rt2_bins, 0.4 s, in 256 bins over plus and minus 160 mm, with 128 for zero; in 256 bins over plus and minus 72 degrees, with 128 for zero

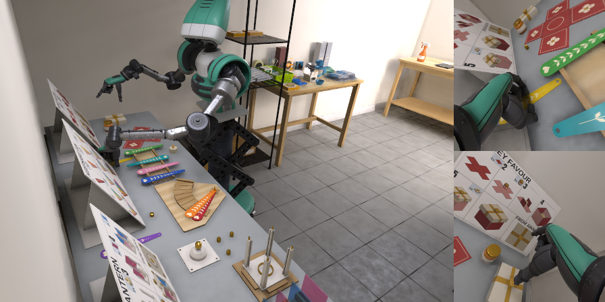R 513 -269 161, 30 -3 -95, 95 0 30, 72, tips 15 -12 123, 15 106 124, 6 44 75, -10 40 67, -21 39 59. L 579 138 -5, 0 -2 -100, -15 99 -2, 12, tips 17 -28 106, 18 -66 107, 6 -44 64, -10 -41 57, -22 -41 52. Base. Camera 717 1381 747, -43 -76 -49, -88 47 6

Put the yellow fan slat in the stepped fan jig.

0 128 128 128 128 128 128 65 128 128 128 128 128 128 128 128 128 128 128 128 128 128 128 127 127 137 128 128 128 255 128 128 128 128 128 128 128 128 128 128 127 127 128 128 128 128 128 128
